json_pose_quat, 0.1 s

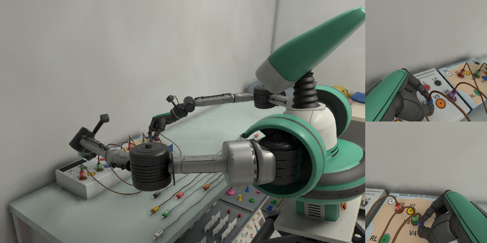R 722 -96 894, 10 59 -80, 98 -18 -1, 2, tips 15 34 124, 16 57 125, 7 45 63, -10 42 56, -22 42 51. L 714 184 908, -9 -63 -77, -98 17 -2, 1, tips 15 -36 125, 16 -59 125, 7 -45 63, -10 -43 56, -22 -42 51. Base. Camera -109 858 1419, 54 -77 -34, -82 -58 2
{"right": {"position": [0.722, -0.096, 0.894], "rotation": [0.207, -0.728, -0.608, -0.242], "gripper": 0.002, "thumb": [0.015, 0.034, 0.124], "index": [0.016, 0.057, 0.125], "middle": [0.007, 0.045, 0.063], "ring": [-0.010, 0.042, 0.056], "little": [-0.022, 0.042, 0.051]}, "left": {"position": [0.714, 0.184, 0.908], "rotation": [0.253, 0.602, -0.723, 0.226], "gripper": 0.001, "thumb": [0.015, -0.036, 0.125], "index": [0.016, -0.059, 0.125], "middle": [0.007, -0.045, 0.063], "ring": [-0.010, -0.043, 0.056], "little": [-0.022, -0.042, 0.051]}, "base": [0.000, 0.000, 0.000]}

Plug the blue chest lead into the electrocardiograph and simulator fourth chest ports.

{"right": {"position": [0.720, -0.097, 0.894], "rotation": [0.207, -0.728, -0.607, -0.243], "gripper": 0.000, "thumb": [0.016, 0.044, 0.121], "index": [0.018, 0.047, 0.122], "middle": [0.007, 0.045, 0.062], "ring": [-0.011, 0.042, 0.056], "little": [-0.021, 0.042, 0.051]}, "left": {"position": [0.713, 0.184, 0.907], "rotation": [0.251, 0.607, -0.720, 0.224], "gripper": 0.000, "thumb": [0.016, -0.042, 0.123], "index": [0.017, -0.054, 0.123], "middle": [0.007, -0.045, 0.064], "ring": [-0.010, -0.043, 0.057], "little": [-0.021, -0.042, 0.052]}}
